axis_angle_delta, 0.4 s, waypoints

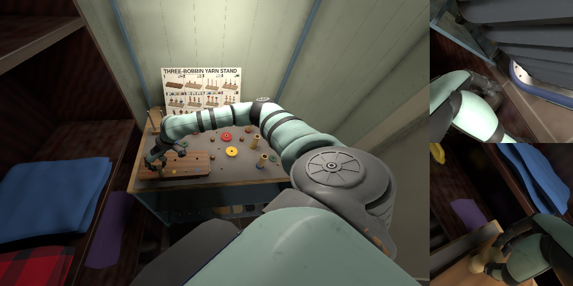R 447 -53 912, 0 -1 -100, 22 98 -1, 17, tips 12 24 104, 19 55 105, 4 54 104. L 39 247 466, -25 13 -96, -85 44 28, 81, tips 13 10 103, 18 -89 104, 3 -90 105. Base. Head -36 48. Camera 86 -46 1435, 50 -39 -77, -58 -81 4

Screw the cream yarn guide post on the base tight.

right position: -0.1 0.0 -0.1; rotation: 0.00 -0.01 -1.00 44.1; gripper: 0.2; thumb: 0.3 1.7 -0.5; index: -0.1 -1.4 -0.4; middle: 0.0 -0.4 -0.1
left position: 0.0 0.0 0.0; thumb: 0.0 0.0 0.0
base: 0.0 0.0 0.0
